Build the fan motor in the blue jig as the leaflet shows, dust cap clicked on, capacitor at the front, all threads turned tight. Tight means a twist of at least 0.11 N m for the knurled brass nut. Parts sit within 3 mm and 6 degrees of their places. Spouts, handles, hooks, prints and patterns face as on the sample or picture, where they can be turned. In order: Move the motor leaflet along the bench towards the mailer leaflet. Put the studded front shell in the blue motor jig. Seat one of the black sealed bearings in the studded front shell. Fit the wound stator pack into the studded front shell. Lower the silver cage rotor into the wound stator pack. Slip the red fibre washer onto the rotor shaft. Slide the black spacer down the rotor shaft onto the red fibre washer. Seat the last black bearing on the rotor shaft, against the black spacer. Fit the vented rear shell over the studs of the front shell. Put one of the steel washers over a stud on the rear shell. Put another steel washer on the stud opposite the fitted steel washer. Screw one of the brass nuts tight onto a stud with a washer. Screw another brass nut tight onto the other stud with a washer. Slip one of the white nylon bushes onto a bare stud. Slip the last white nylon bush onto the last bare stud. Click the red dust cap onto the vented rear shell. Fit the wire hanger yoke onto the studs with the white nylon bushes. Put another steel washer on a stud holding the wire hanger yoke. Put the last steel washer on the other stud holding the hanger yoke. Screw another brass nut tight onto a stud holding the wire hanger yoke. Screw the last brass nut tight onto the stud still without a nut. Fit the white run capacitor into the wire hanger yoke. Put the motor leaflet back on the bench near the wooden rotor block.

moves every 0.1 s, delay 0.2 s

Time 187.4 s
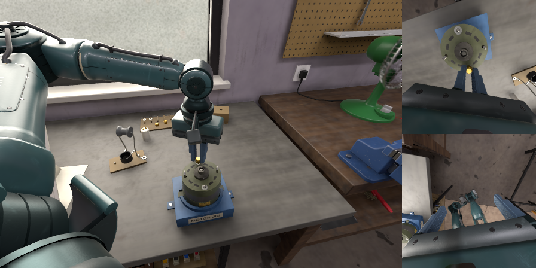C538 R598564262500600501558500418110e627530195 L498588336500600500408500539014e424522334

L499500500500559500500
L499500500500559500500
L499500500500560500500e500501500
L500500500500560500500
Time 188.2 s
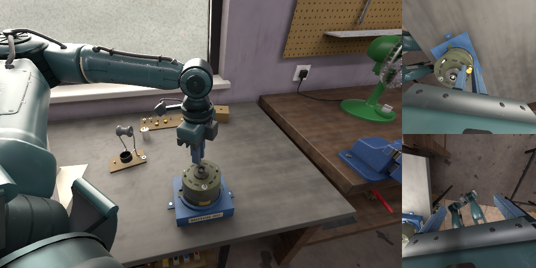C538 R598564262500600501558500418110e627530195 L498588336500600499552501585014e423525335

L500500500500560500500
L500500501501560500500e499502500
L500500501501560500500
L500500501500560500500
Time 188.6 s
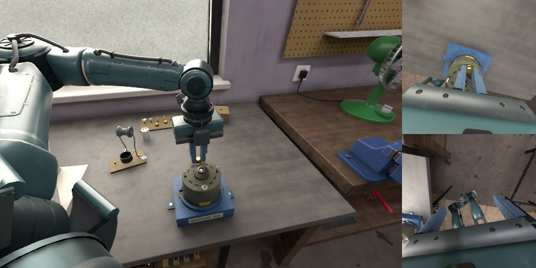C538 R598564262500600501558500418110e627530195 L498588336500600499599500516014e423527335

L500500500500560500500e500501500
L500500500500560500500
L500500500500552500510
L500499500500512500507
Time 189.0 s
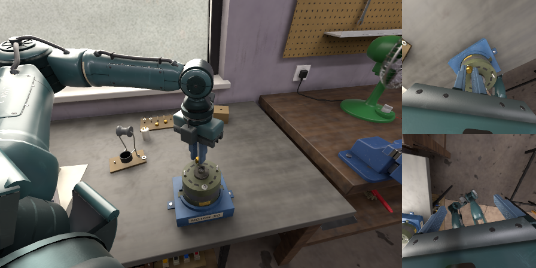C538 R598564262500600501558500418110e627530195 L498588336499600499576500435014e423527335

L500500500500468500500
L500500500500444500500e499495499
L500500500500441500500
L501500500500441500500
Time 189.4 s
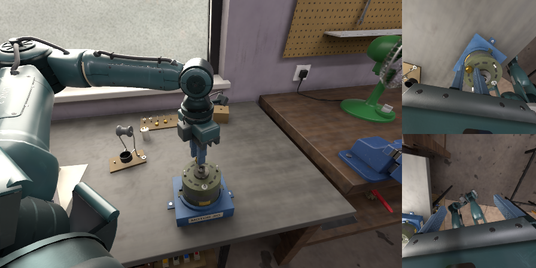C538 R598564262500600501558500418110e627530195 L498587336499600499562500421021e423528336

L501500500500441500500e500497500
L500500500500440500500
L500500500500440500500
L500501500500440500500e500496499
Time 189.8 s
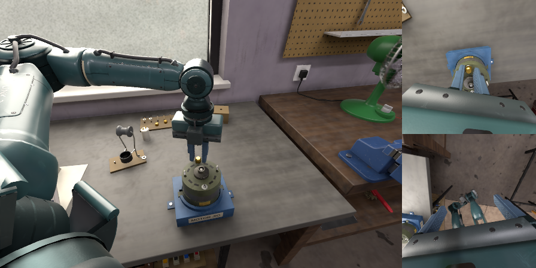C538 R598564262500600501558500418110e627530195 L498588336500600499600500494021e423527335

L500500500500440500500
L500499500500440500500
L500500500500441500500e500496499
L500500500500441500500
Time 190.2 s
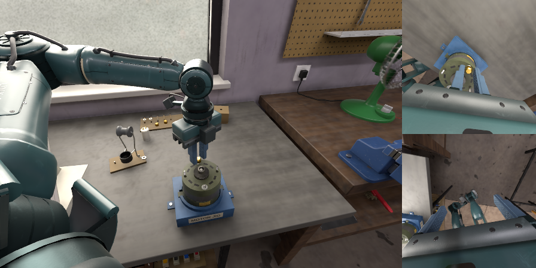C538 R598564262500600501558500418110e627530195 L498588336500600499569500572021e423525335

L500500500500441500500
L500500500499439500500e500496499
L500500500499440500500
L500499500500441500500
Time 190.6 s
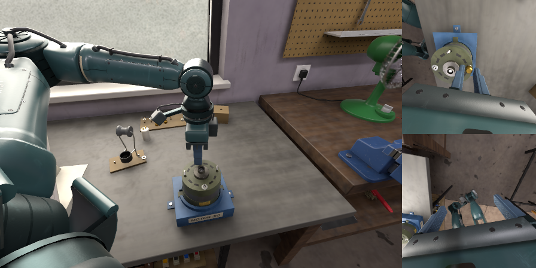C538 R598564262500600501558500418110e627530195 L498587336500600500491500600021e423524335

L500500500500440500500e500495499
L500500500500440500500
L500500500500441500500
L500500500500441500500e500496499
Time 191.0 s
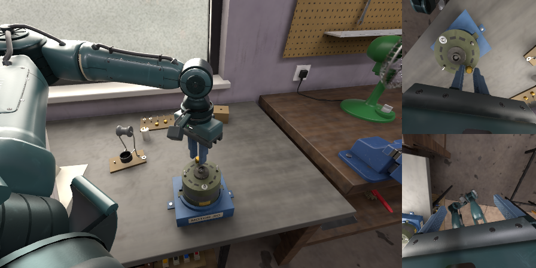C538 R598564262500600501558500418110e627530195 L498588336500600499418501557021e423522334

L500500500500440500500
L500500500500440500500
L500500500500440500500e500493498
L500500500500440500500
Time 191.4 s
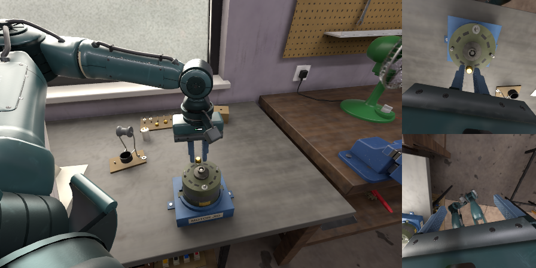C538 R598564262500600501558500418110e627530195 L498588336500600500403500477021e424521334

L500500500500444500500
L500500500500464500500
hold
L500500500500498500500
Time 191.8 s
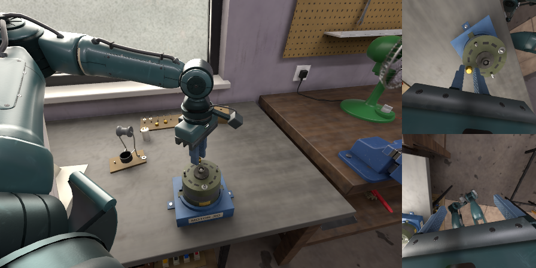C538 R598564262500600501557500418110e627530195 L498588336500600500453500412021e424519334

hold
L500500500500504500479
L500500500500524500500
L500500500500546500500e498501500
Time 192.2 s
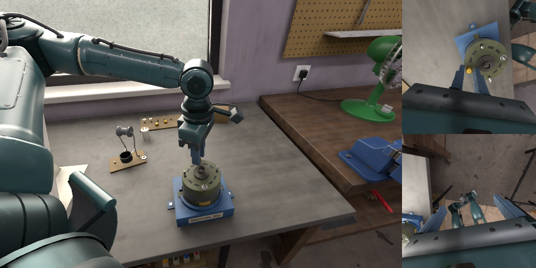C538 R598564262500600501558500418110e627530195 L498588336500600500465500406021e424519333

L500500500500557500500
L500500500500560500500
L500500501500560500500e498505501
L500500501500560500500
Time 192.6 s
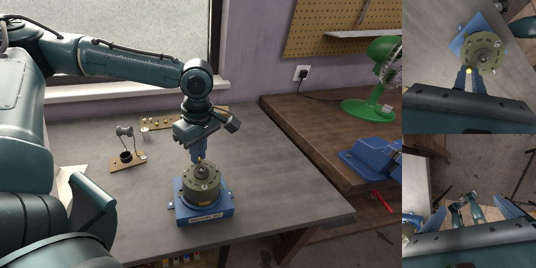C538 R598564262500600501558500418110e627530195 L498588336500600500421500438014e424519334

L500500501500560500500
L500500501500559499500e499503500
L500500501500559499500
L500500501501560500500
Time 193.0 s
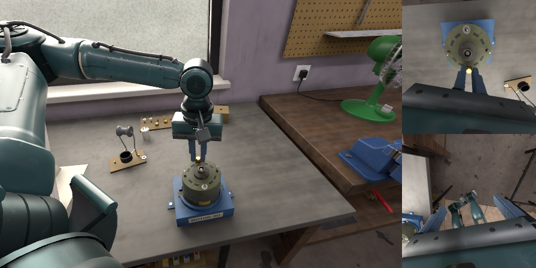C538 R598564262500600501558500418110e627530195 L498587336500600499402500520014e424522334

L500500500501560500500e500503501
L501500500500560500500
L501500500500559500500
L501500500500560500500e500502501
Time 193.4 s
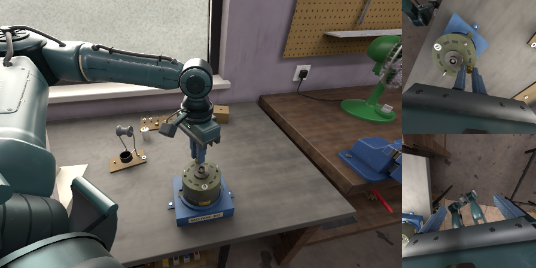C538 R598564262500600501558500418110e627530195 L498588336500600499451501587014e423523334

L501500500500560499500
L501500500500560499500
L500500500500560500500e499501500
L500500500500560500500
